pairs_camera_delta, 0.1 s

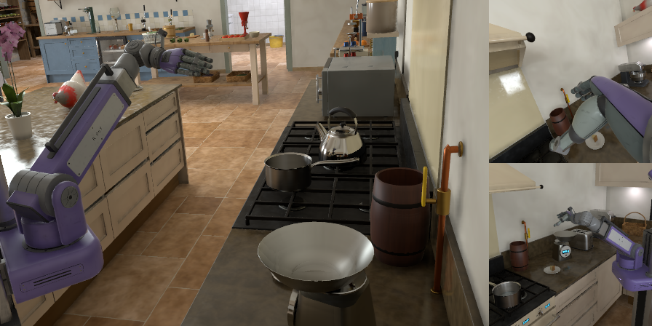R -115 -289 1480, 92 31 24, 25 2 -97, 93, tips 15 -9 122, 21 102 119, 4 104 123, -13 105 120, -28 101 98. Camera 1661, -7 -94 -35

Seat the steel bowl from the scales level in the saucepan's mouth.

position x=+11 y=+19 z=-19 rotation rx=-2.9 ry=+0.0 rz=+6.3 grip=-2 thumb thumb_x=+0 thumb_y=+8 thumb_z=+1 index index_x=+0 index_y=-3 index_z=+1 middle middle_x=+0 middle_y=-2 middle_z=+0 ring ring_x=+0 ring_y=-3 ring_z=+0 little little_x=+0 little_y=-3 little_z=+2
